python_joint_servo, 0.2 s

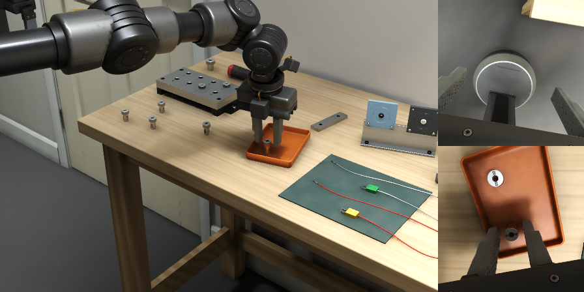R joints 92 14 -146 20 -53 52 99, 732 -409 39, 13 5 -99, 29 -96 -1, 31. L joints 134 4 -120 108 -51 34 -166, 455 47 213, 0 0 -100, 0 -100 0, 110. Torso joints 654. Camera -102 -1106 669, 60 61 -51, 70 -71 -2
right.servo_j([1.603, 0.249, -2.551, 0.345, -0.927, 0.906, 1.736])
right.gripper.move(0.031)
left.servo_j([2.333, 0.069, -2.094, 1.888, -0.898, 0.588, -2.894])
left.gripper.move(0.110)
torso.move(0.654)

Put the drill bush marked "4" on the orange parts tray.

right.servo_j([1.647, 0.254, -2.556, 0.380, -0.958, 0.906, 1.726])
